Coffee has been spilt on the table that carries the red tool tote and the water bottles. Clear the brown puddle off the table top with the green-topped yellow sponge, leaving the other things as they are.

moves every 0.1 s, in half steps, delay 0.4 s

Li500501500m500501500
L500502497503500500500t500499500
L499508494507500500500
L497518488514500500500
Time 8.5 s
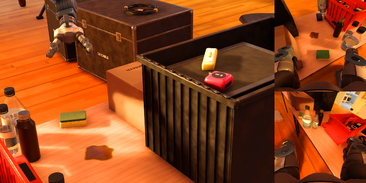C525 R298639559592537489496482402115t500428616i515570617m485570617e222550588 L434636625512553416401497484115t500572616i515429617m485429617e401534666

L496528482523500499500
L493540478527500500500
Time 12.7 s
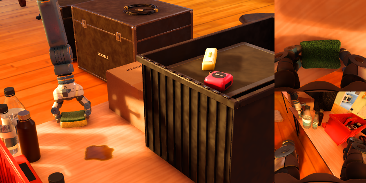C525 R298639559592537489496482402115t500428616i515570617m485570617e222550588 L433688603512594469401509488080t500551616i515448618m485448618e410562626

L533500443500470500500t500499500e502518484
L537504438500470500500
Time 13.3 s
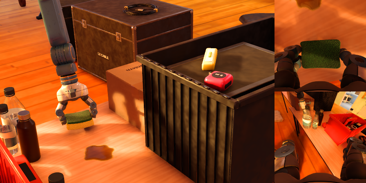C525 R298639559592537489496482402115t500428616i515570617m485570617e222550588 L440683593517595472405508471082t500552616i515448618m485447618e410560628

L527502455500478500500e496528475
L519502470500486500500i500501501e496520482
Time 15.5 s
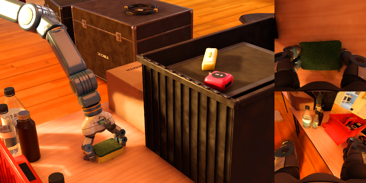C525 R298639559592537489496482402115t500428616i515570617m485570617e222550588 L467690549525595480421508440084t500553616i515447617m484446617e411602615

L469500502e501452496
Re500502500 L466500527e511428508
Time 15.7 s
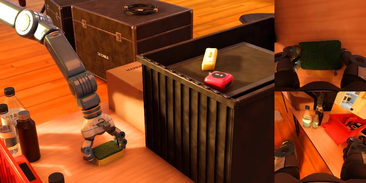C525 R298639559592537489496482402115t500428616i515570617m485570617e222550588 L466690545525595480421509440084t500553616i515446617m484446617e409607612

L464500543
L465502549
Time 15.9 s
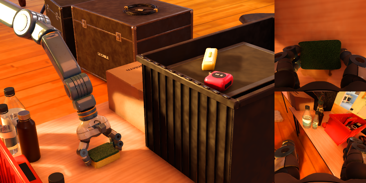C525 R298639559592537489496482402115t500428616i515570617m485570617e222550588 L464690544526595480421509440084t500553616i515446617m485446617e407606611

L464500550
L464500550
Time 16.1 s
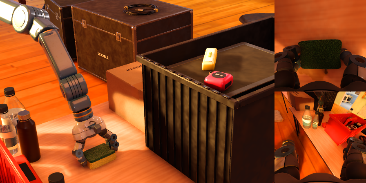C525 R298639559592537489496482402115t500428616i515570617m485570617e222550588 L460690543526594480421509440084t500553616i515446617m485446617e407602610

L464500548
L465500546
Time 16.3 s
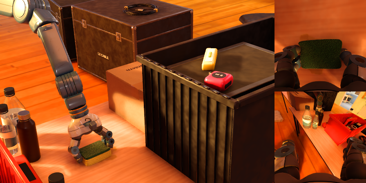C525 R298639559592537489496482402115t500428616i515570617m485570617e222550588 L455690549526594479421509440084t500553616i515446617m485446617e409593612

L470488545
L479476544
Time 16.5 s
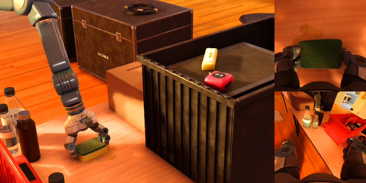C525 R298639559592537489496482402115t500428616i515570617m485570617e222550588 L452690554526594479421509440084t500553616i515446617m485446617e409586613

L486472534
L491476523
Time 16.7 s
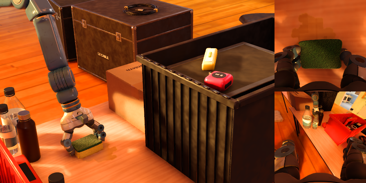C525 R298639559592537489496482402115t500428616i515570617m485570617e222550588 L448690559526594479421509440084t500553616i515446617m485446617e408581614

L496486512
hold
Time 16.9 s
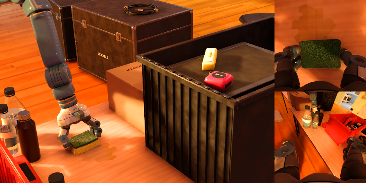C525 R298639559592537489496482402115t500428616i515570617m485570617e222550588 L445688564526594480421509440084t500553616i515446617m485446617e406575614

hold
hold
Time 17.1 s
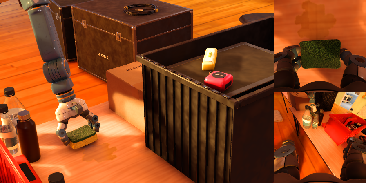C525 R298639559592537489496482402115t500428616i515570617m485570617e222550588 L444685568526594479421509440084t500553616i515446617m485446617e405570614

L496500512502504501500
L491500526502510501500
